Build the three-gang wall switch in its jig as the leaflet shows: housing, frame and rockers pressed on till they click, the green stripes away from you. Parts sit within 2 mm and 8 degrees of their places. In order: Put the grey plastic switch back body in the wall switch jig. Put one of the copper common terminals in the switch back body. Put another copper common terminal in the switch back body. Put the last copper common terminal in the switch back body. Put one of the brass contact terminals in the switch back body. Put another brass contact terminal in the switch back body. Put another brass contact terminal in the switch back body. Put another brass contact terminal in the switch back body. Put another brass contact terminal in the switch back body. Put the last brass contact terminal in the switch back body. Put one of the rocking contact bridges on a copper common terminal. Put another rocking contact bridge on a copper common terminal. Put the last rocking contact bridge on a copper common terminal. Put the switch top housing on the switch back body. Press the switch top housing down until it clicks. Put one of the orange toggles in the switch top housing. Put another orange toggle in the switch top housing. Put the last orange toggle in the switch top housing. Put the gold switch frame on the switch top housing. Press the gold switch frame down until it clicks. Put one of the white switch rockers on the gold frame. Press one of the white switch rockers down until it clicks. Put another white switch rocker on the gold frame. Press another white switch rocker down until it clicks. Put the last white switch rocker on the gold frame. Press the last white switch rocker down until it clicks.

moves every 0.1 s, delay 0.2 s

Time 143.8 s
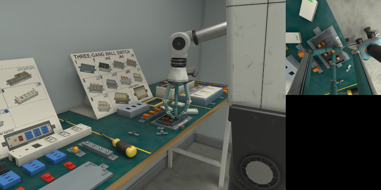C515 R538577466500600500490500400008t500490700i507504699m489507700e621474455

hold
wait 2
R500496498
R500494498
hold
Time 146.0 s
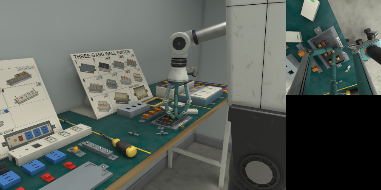C515 R538577466500600501493501400008t500490700i507504699m489507700e621474454

hold
hold
hold
hold
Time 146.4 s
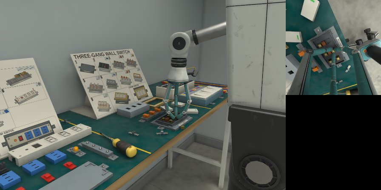C515 R538577466500600501493501400008t500490700i507504699m489507700e621474454

Rt500506498i497497499m506494498
Rt500502499i499499499m503497499
Rt500499500i501500500m499500500
Rt500499500i501501500m499500500
Rt500498500i502501500m498501500
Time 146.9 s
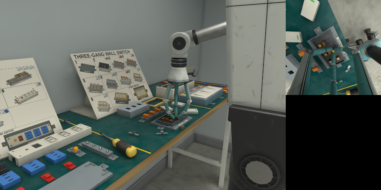C515 R538577466500600501493501400010t500490700i507505699m488508700e621474454

Rt500498500i502501500
Rt500495500i504503500m496502500
Rt500494499i506503500m496502499
Rm498501499
